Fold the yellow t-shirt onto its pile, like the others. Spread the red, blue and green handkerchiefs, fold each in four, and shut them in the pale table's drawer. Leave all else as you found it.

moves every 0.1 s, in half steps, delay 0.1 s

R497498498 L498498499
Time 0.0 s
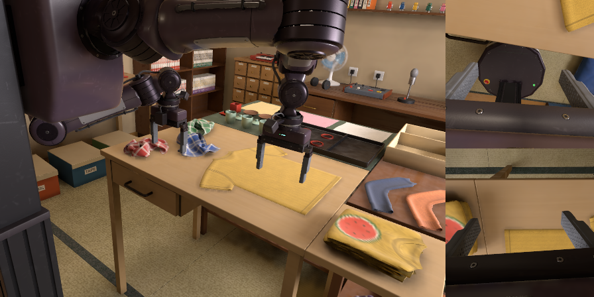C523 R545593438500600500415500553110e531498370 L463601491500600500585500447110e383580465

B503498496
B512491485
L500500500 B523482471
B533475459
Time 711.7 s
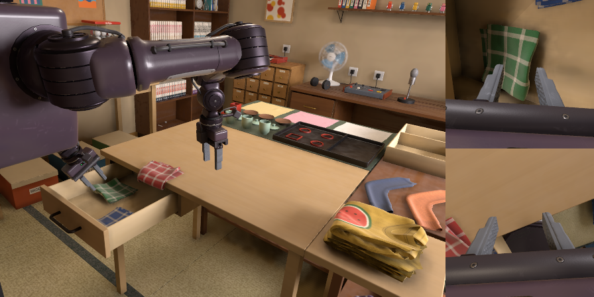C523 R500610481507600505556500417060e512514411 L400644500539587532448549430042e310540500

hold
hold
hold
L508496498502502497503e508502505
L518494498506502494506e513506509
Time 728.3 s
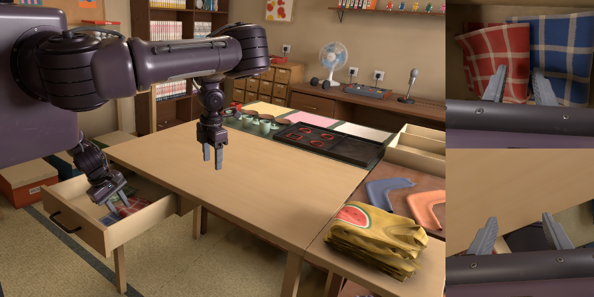C523 R500610481507600505556500417060e512514411 L427654474533592519444535425034e330573492

L494476501501500498500
L494472501505500496500e493486510
L493472503505500496500
L493472503505500496500
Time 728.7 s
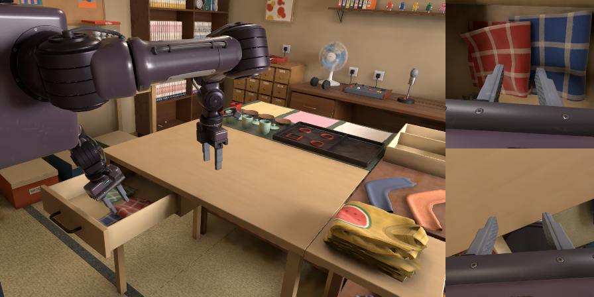C523 R500610481507600505556500417060e512514411 L426648475535591521445538426042e327571493

L494472501503500495500
L496472502503500495500
L495472504505500496500
L493474503504500498500
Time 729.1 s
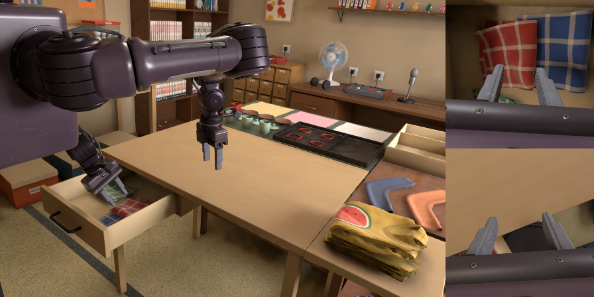C523 R500610481507600505556500417060e512514411 L425642476538589523446542427042e325568494

L494474501504500498500
L497484501
L498496499501500498500
hold
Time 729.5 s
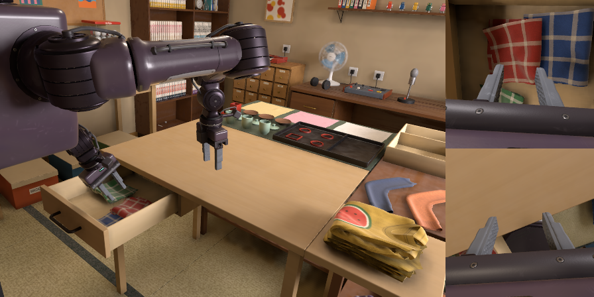C523 R500610481507600505556500417060e512514411 L425639476539589525447544428042e323566495

hold
L487494506502502497500
L475488512503502495500
L470486514504502493500
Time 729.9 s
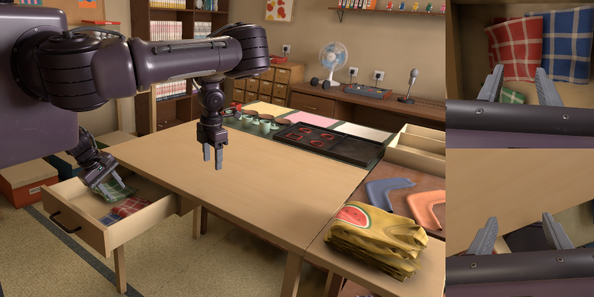C523 R500610481507600505556500417060e512514411 L422637478541587525447546429042e320562496

L467486514504502493500
L464484519504502493500
L461482520504504491500
L457482518505504489500
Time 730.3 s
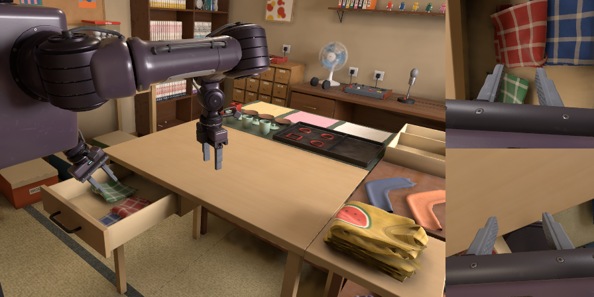C523 R500610481507600505556500417060e512514411 L414634482547584527448551431042e310552496

L454482520507502490500
L453482522507502490500
L453484522505502492500
L453484522504502493500
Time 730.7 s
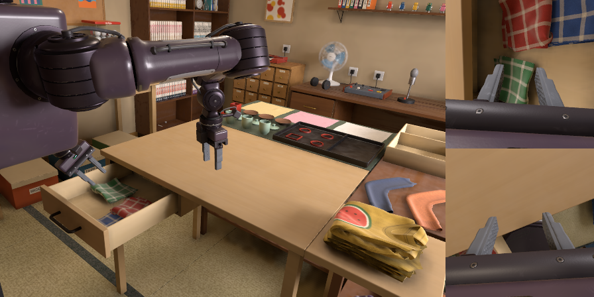C523 R500610481507600505556500417060e512514411 L404630487553579530451557434042e301539492

L451486521506502494500
L450486518507500497500
L450488518506500499500
L453488517
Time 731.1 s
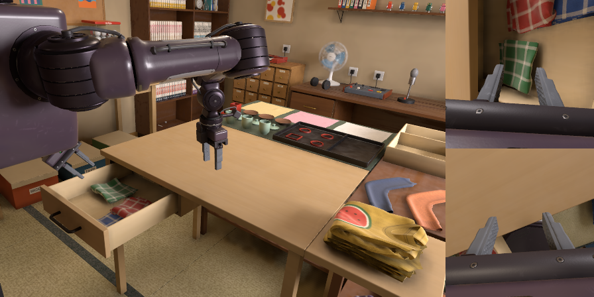C523 R500610481507600505556500417060e512514411 L393627492556577532452561437042e296527488

L456490517504500498500
L460490514
L461492513504500501500
L465494510504500501500
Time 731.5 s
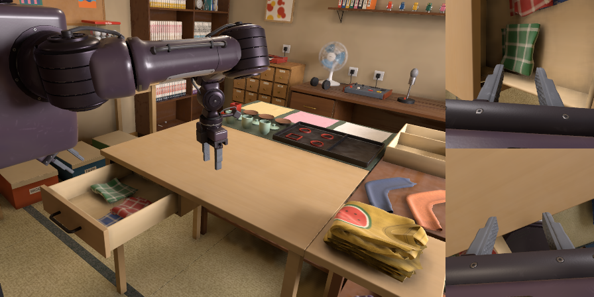C523 R500610481507600505556500417060e512514411 L383625496556575534453563439042e294517485

L471494508503500499500
L483496504
hold
hold
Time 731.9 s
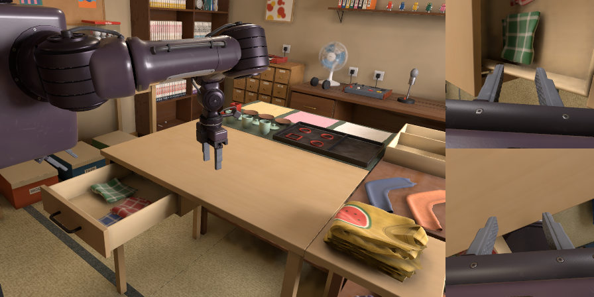C523 R500610481507600505556500417060e512514411 L379625497556575535453564439042e293514484

hold
hold
hold
L501498496
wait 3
L500500486502502497500
L499500473502504494500
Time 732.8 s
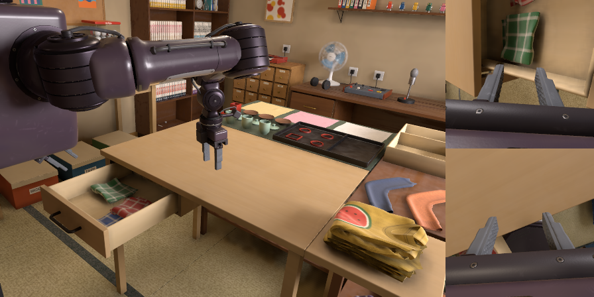C523 R500610481507600505556500417060e512514411 L379624497557574535453564440042e293514484

L496502466500506493500
L497502465501506491500
L498502463501506491500
L498504458501506491500
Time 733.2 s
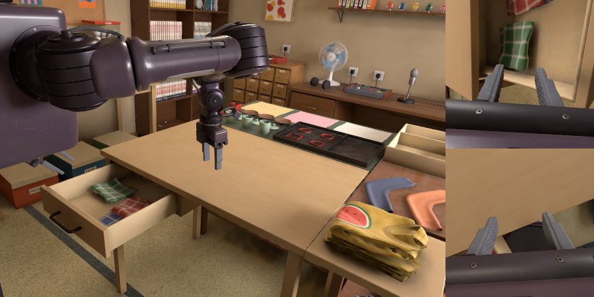C523 R500610481507600505556500417060e512514411 L379625490563571533454567442042e293517485

L498504456501506491500
L498504456501506491500
L498504451502508489500
L499504450502508489500
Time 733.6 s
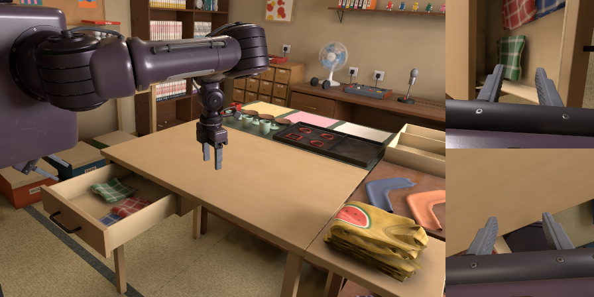C523 R500610481507600505556500417060e512514411 L378626480569566530456571445042e294522486

L499506450503504492500
L499508447501500496492
L499508442501498498500
L499506442503496499500
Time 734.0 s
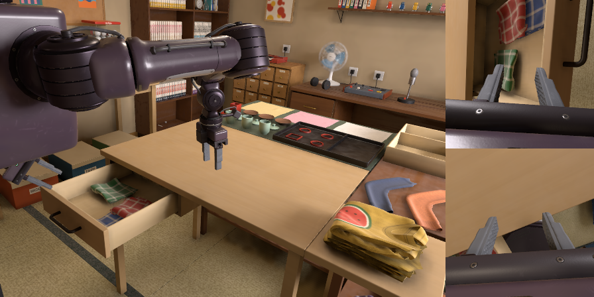C523 R500610481507600505556500417060e512514411 L378628469573562529459574446042e295532486

L501508443503496499500
L503510444503498499500e513564492
L504510450504498501500
L506512461504496501500
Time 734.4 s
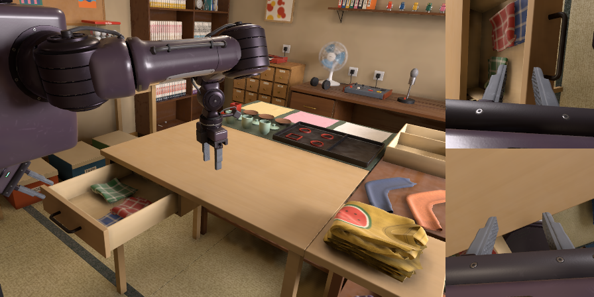C523 R500610481507600505556500417060e512514411 L378630457573561532460575447034e297546484

L506516468503494502500
L508518477505492503500
L508526481507490504500e507552464
L508532484507490504500e502548456
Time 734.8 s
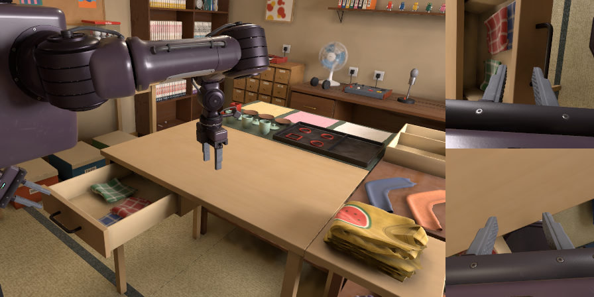C523 R500610481507600505556500417060e512514411 L380634451570561538462576448034e299558478

L506536487506490506500e503542454
L505538489506490506500e505538456
L504538491507492504500e505534456
L504538493507492504500e504530457
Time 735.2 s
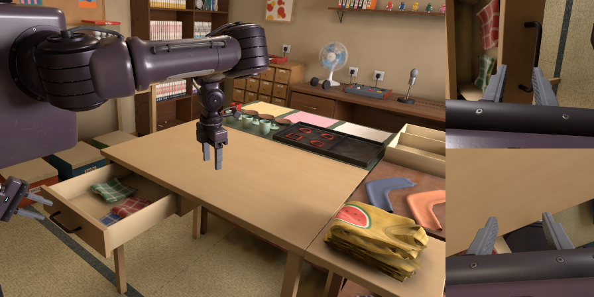C523 R500610481507600505556500417060e512514411 L381642448564562546462577449034e300566468

L503536495504492505500e503524459
L503532495504494505500e501518462
L502520497e501510477
hold
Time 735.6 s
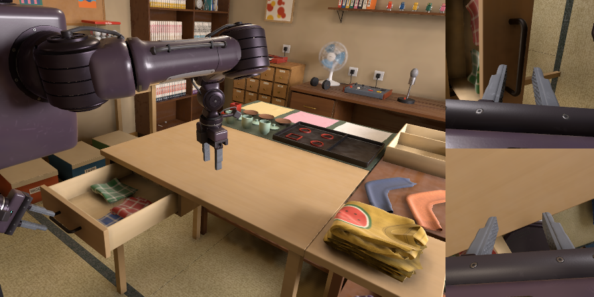C523 R500610481507600505556500417060e512514411 L382650448560562551463578450034e300571460

hold
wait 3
L498500499
hold
hold
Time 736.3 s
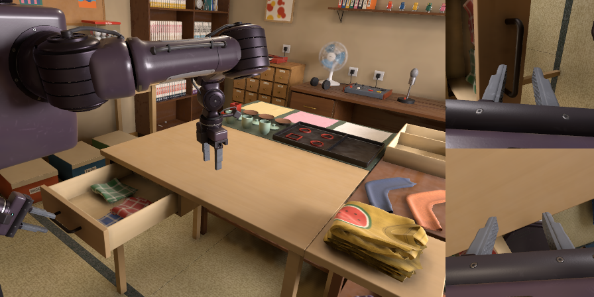C523 R500610481507600505556500417060e512514411 L382650448560562551462578450034e300570460

hold
L501502503
L505506508500498500496e499500494
L508508510e497500491
L509510508501500498493e499500494
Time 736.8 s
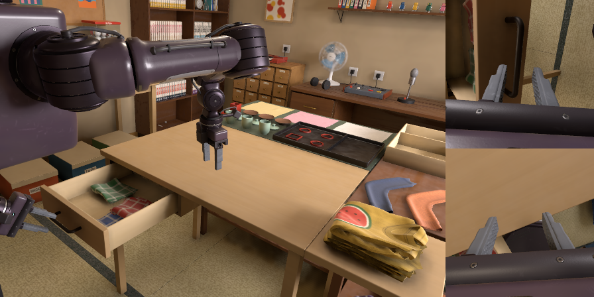C523 R500610481507600505556500417060e512514411 L383651449559562551463578449034e300570459

L508510513
L508510513
L510510514
L510510511
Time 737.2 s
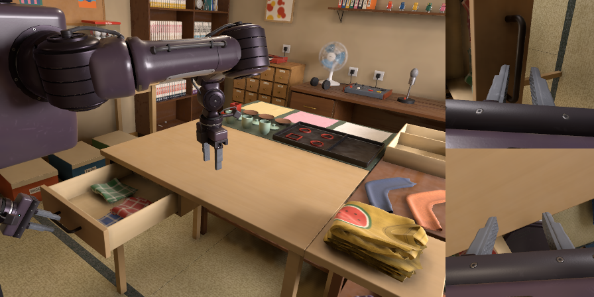C523 R500610481507600505556500417060e512514411 L385654452560561552463578450027e301571459

L506508509
L505506508503500499500
L504504505
L503500499500500500500
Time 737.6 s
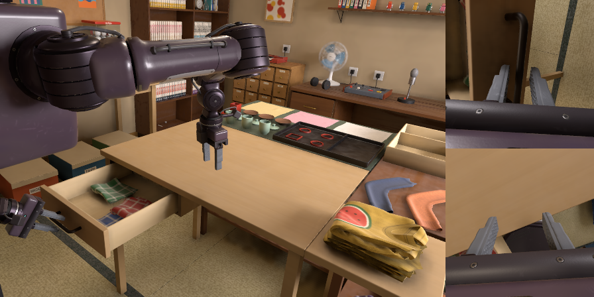C523 R500610481507600505556500417060e512514411 L386656454560560552463579451027e302572459

hold
L498500499500500500473
L498500499
hold
hold
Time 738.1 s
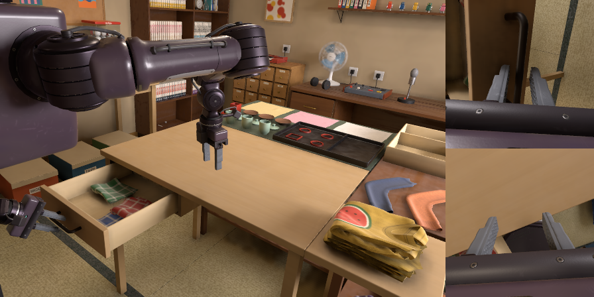C523 R500610481507600505556500417060e512514411 L387656455560561552463579451027e301572460

hold
hold
hold
hold
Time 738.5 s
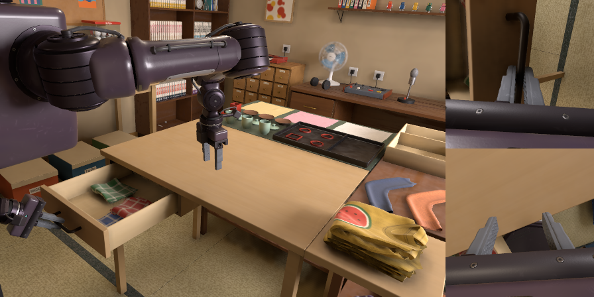C523 R500610481507600505556500417060e512514411 L387655455560560552464579451010e301572460

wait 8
L502500501
L506500506501500498500
L511500512504500498500
L515500517504500498500
L516500520504500498500
L517500521505500496500
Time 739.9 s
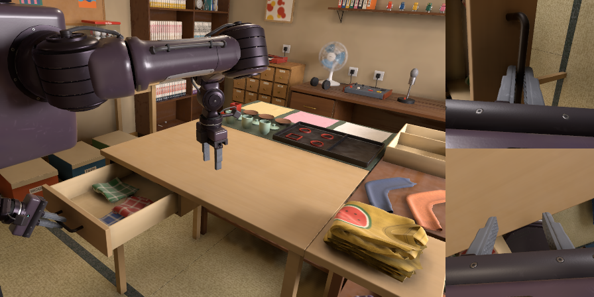C523 R500610481507600505556500417060e512514411 L388655457561559553465580452010e302572460

L517500521505500496500
L517500521505500496500
L517500521505500496500
L519500522505500496500
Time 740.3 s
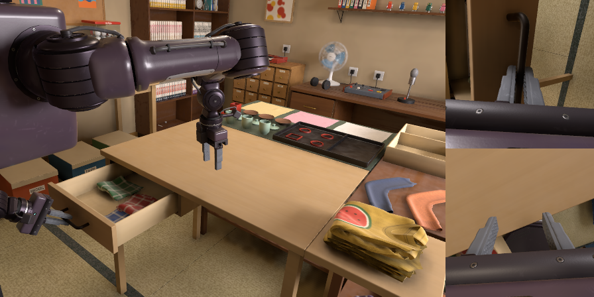C523 R500610481507600505556500417060e512514411 L391655461562556555467582454010e303574461

L520500525505500496500
L520500525507500497500
L520500525507500497500
L521500526505500496500
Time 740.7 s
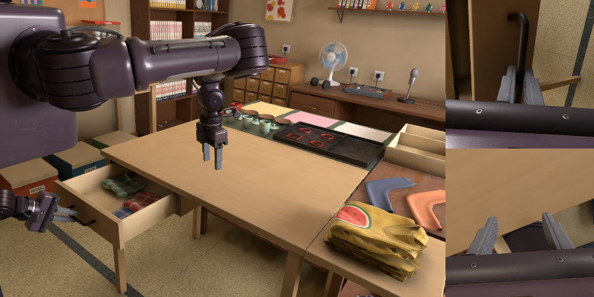C523 R500610481507600505556500417060e512514411 L395655466563552557469585457010e305575462

L521500526505500496500
L521500526505500496500
L523500527508500495500
L523500527508500495500
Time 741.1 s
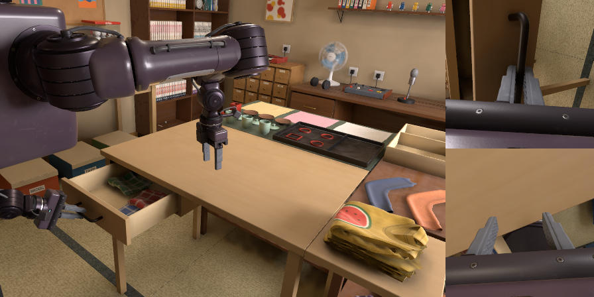C523 R500610481507600505556500417060e512514411 L399655471565549559471587460010e307576462

L521502526505502496500
L523502527505502496500
L522502529507500497500
L522502529507500497500
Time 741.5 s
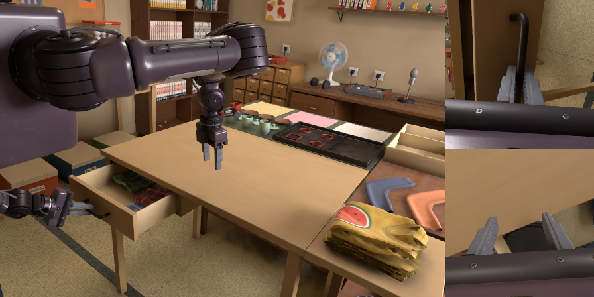C523 R500610481507600505556500417060e512514411 L403655476567544561474590464010e309578463

L522502529505500496500
L524502530505500496500
L524500530505500496500
L522500529504500498500
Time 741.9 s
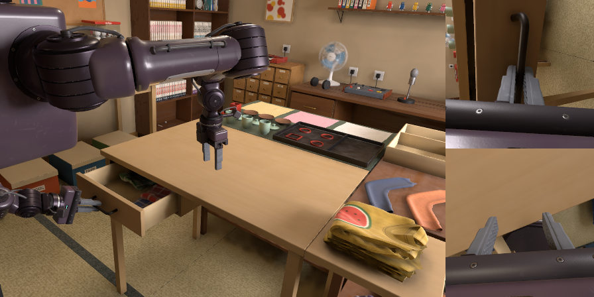C523 R500610481507600505556500417060e512514411 L407655482568539562477592468010e311579464

L520500528504500498500
L520500528
L520502528
L520502528
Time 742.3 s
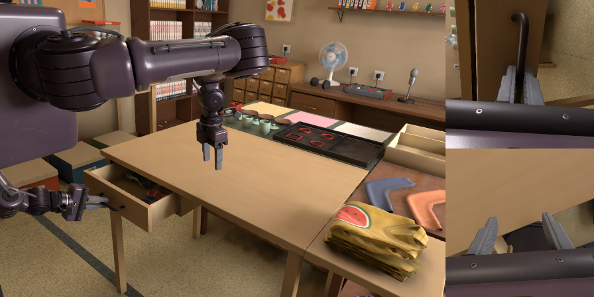C523 R500610481507600505556500417060e512514411 L411655488568537563478593469010e313580466

L520502528
L520502525
L520502525
L518502524
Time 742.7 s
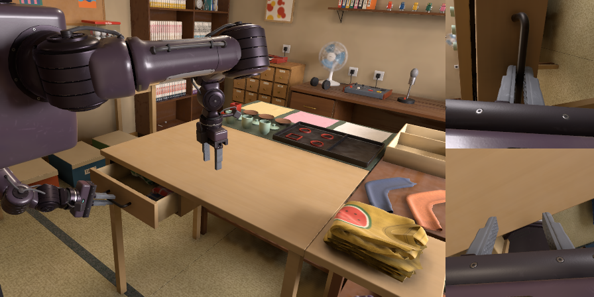C523 R500610481507600505556500417060e512514411 L415655493568537563478593470010e315581467

L518502524
L518502524
L516502523
L515502521
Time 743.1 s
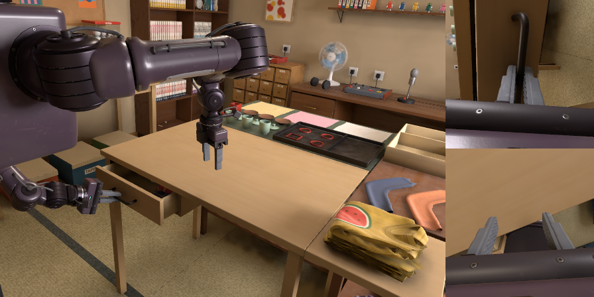C523 R500610481507600505556500417060e512514411 L419655498568537563478593470010e317581469

L515502521
L515502521
L514502519
L512502518
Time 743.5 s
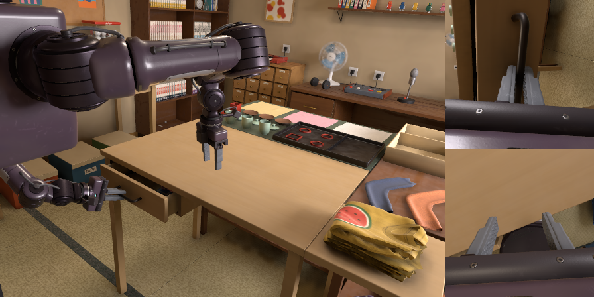C523 R500610481507600505556500417060e512514411 L422655502568537563478593470010e319582470

L512502518
L512502518
L510502514
hold
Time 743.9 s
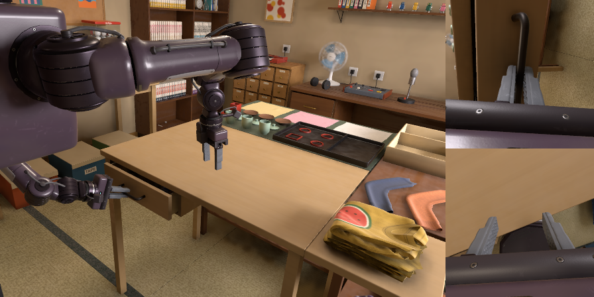C523 R500610481507600505556500417060e512514411 L424655505568537563478593470010e320582471

hold
hold
L502502504
L505502508
L507502512
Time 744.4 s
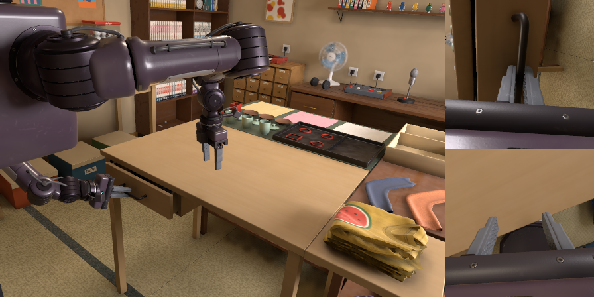C523 R500610481507600505556500417060e512514411 L425655506568537563478593470010e320582471

L508502513
L508502513
L508502513
L507502512
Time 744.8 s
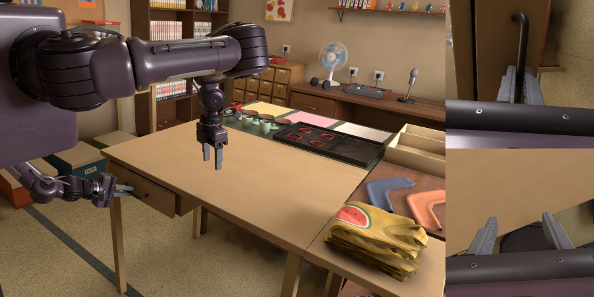C523 R500610481507600505556500417060e512514411 L427655508568537563478593470010e321583472

L505502510
L506502509
L506502509
L506502509
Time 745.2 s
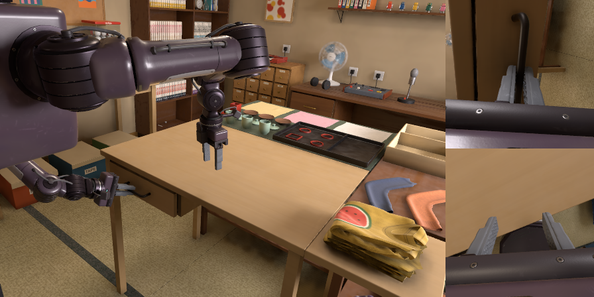C523 R500610481507600505556500417060e512514411 L428655509568537563478593470010e322583472

L505502508
L505502508
L505502508
hold
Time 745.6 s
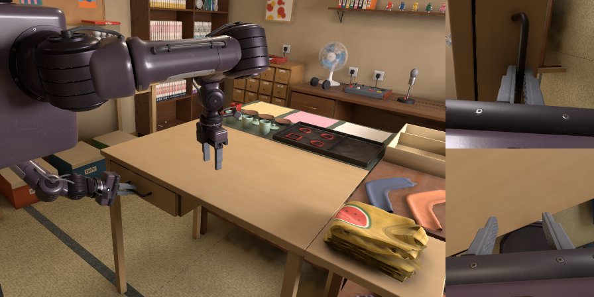C523 R500610481507600505556500417060e512514411 L429655510568537563478593470010e323583473

L503502507
hold
L503502507
L503502507
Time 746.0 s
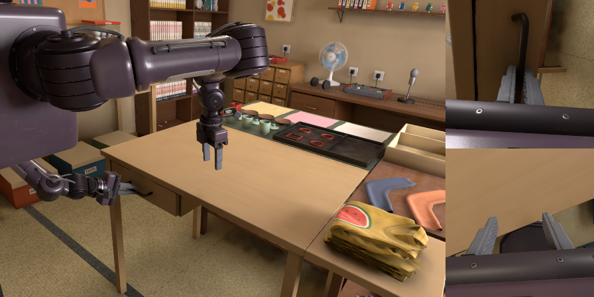C523 R500610481507600505556500417060e512514411 L429655511568537563478593470010e323583473

L503502507
L505502508
hold
L506502509
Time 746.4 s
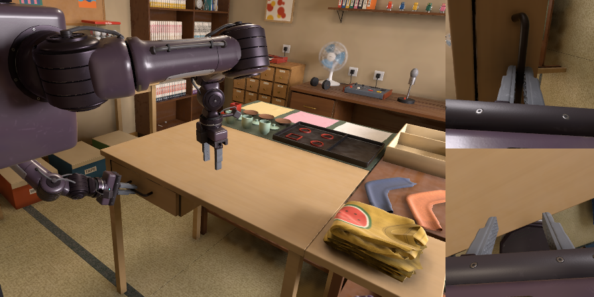C523 R500609481507600505556500417060e512514411 L429655511568537563478593470010e323583473

L507502512
hold
L500500500
hold
hold
